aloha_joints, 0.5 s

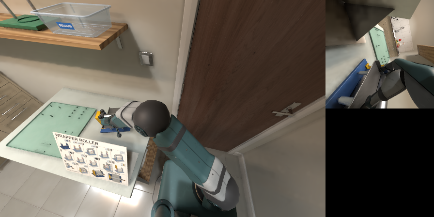R joints -69 46 96 -11 -42, 316 625 122, 49 15 -86, -19 98 6, 67, tips 21 -14 122, 24 101 126, 6 35 76. Torso joints 660. Base. Camera 12 189 803, 59 13 -80, 21 -98 0
[-1.199, 0.795, 1.671, -0.191, -0.729, 0.70, 0.021, -0.014, 0.122, 0.024, 0.101, 0.126, 0.006, 0.035, 0.076, 0.660, 0.000, 0.000, 0.000]

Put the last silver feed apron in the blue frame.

[-1.199, 0.821, 1.669, -0.216, -0.734, 1.00, 0.019, -0.036, 0.109, 0.025, 0.124, 0.115, 0.006, 0.035, 0.076, 0.660, 0.000, 0.000, 0.000]
